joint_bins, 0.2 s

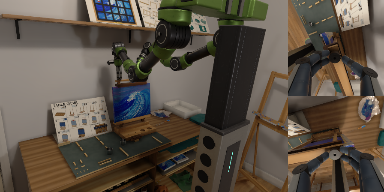R joints -3 55 55 41 -105 117, 724 -114 460, -14 0 -99, -13 -99 2, 27, tips 0 -25 143, 12 18 146, -12 19 146. L joints -8 47 72 11 -88 168, 730 106 459, -14 0 -99, 91 -40 -13, 29, tips 0 23 144, 12 -24 147, -12 -23 146. Torso joints 805. Base. Camera -545 857 773, 75 -59 -29, -61 -79 6

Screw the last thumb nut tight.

128 128 128 128 128 128 53 128 128 128 128 128 128 128 128 128 128 129 127 128 128 128 64 128 129 128 128 128 128 128 128 128 128 128 128 128
